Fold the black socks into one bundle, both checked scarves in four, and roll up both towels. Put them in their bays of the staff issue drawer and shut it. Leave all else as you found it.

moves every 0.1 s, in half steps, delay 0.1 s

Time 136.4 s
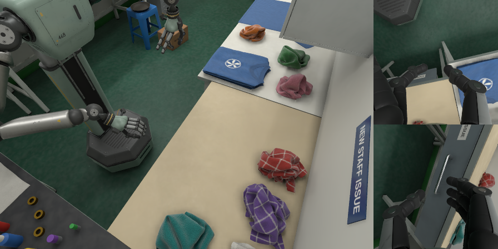C553 R434704390577564497564424511040t500470645i523528647m500528647r477529647e314640348 L478651494500600500574500567030t500525645i523397629m500477646r477398629e453561561

R469466489499472516500
R470464486499472516500
R470464486499472516500
R470464486498472517500
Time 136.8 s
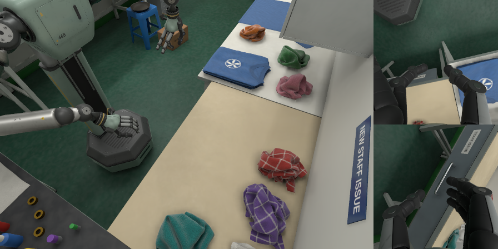C553 R427697388568572512568432526040t500470645i523528647m500528647r477529647e312627341 L478651494500600500574500567030t500525645i523397629m500477646r477398629e453561561

R469462485498472517500
R469462485499472516500
R472462485499472516500
R474462484498472517500
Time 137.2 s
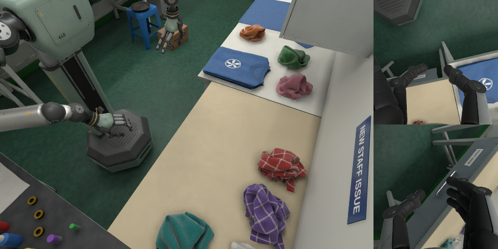C553 R420690385555580524569440542040t500470645i523528647m500528647r477529647e311618337 L478651494500600500574500567030t500525645i523397629m500477646r477398629e453561561

R473462483498472517500
R471460484498472517500
R469458485494472514500
R469458485486474512500
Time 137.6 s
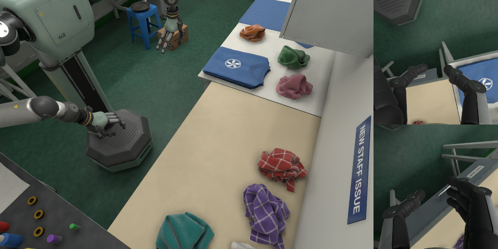C553 R413682381539586532565450557040t500470645i523528647m500528647r477529647e314613335 L478651494500600500574500567030t500525645i523397629m500477646r477398629e453561561

R470458482483474511500e520476492
R468456478482474509500e520466492
R467454477482474509500e516462492
R466454475483474511500e519460492
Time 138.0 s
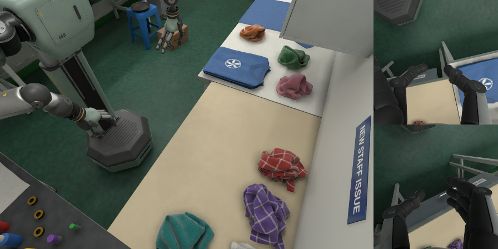C553 R406673377526592528555462574040t500470645i523528647m500528647r477529647e317607334 L478651494500600500574500567030t500525645i523397629m500477646r477398629e453561561

R469458476483478511500e517456493
R473462478484480508500e511446494
R473462478486480507500e504436495
R472462476489480508500e502432499 Le503502496
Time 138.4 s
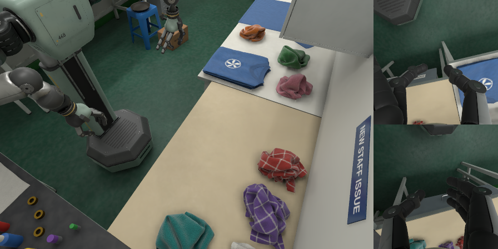C553 R399664371516597520543475587040t500470645i523528647m500528647r477529647e319596332 L478651494500600500574500567030t500525645i523397629m500477646r477398629e453561561

R474462475489480508500e504432503
R474460475486480507500e500430504
R474460475486480507500e497428508
R472456472486480507500e498428513
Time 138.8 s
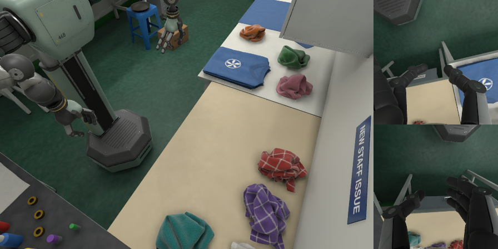C553 R393656365508599512530486594040t500470645i523528647m500528647r477529647e318582333 L478651494500600500574500567030t500525645i523397629m500477646r477398629e453562561

R469452467484478508500e493422517
R470456468484478508500e494428519
R481472481489488506500e498458513
Re505484504
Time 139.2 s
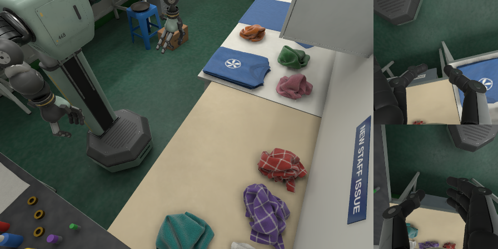C553 R386647357501600501515499599040t500470645i523528647m500528647r477529647e316566336 L478651494500600500574500567030t500525645i523397629m500477646r477398629e453562561

hold
hold
R498498501
hold
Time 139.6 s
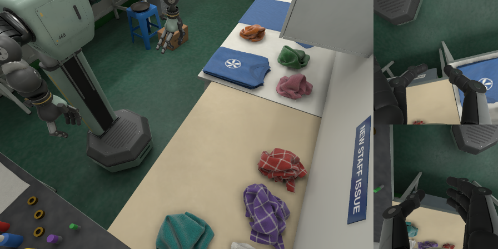C553 R386646356500600500514500599040t500470645i523528647m500528647r477529647e316564337 L478651494500600500574500567030t500525645i523397629m500477646r477398629e453562561

B502500500
B507500500
B514499500
B521498500
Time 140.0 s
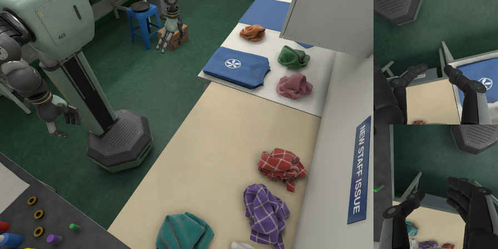C553 R386645356500600499514501599040t500470645i523528647m500528647r477529647e317564336 L479651493500600500574500567030t500525645i523397629m500477646r477398629e454562560

B529498500
B535498500
B540498500
B544497500
